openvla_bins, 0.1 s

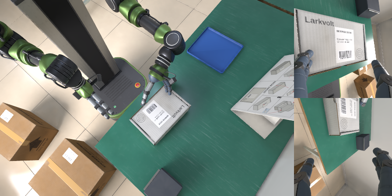R -178 45 718, 58 69 44, 41 22 -89, 126, tips 0 -75 146, 12 74 147, -12 74 147. L 42 -7 748, -5 80 59, -78 34 -53, 126, tips 0 74 146, 12 -73 147, -12 -77 146. Base. Camera 846, -11 -32 -94

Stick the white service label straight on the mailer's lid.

128 128 128 128 128 128 255 128 128 128 128 128 128 128 128 128 131 116 128 128 128 128 255 128 128 128 128 128 128 128 133 129 128 128 128
